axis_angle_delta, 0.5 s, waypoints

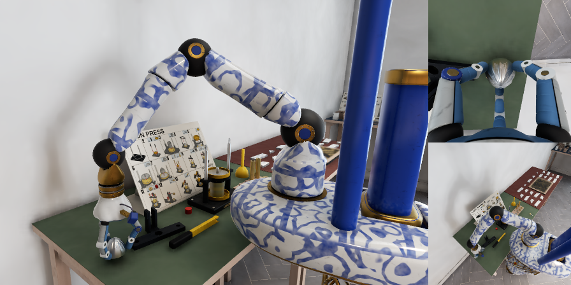R 471 271 41, 0 1 -100, 74 67 0, 49, tips 0 -32 146, 29 17 146, -28 16 146. Base. Camera -20 778 493, 38 -89 -24, -92 -40 2

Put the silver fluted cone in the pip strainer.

position: -0.3 -0.7 6.3; rotation: -0.41 0.78 -0.47 0.1; gripper: 3.4; thumb: 0.0 1.2 -0.4; index: -1.6 -0.9 -0.7; middle: 1.7 -1.0 -0.7
base: 0.0 0.0 0.0
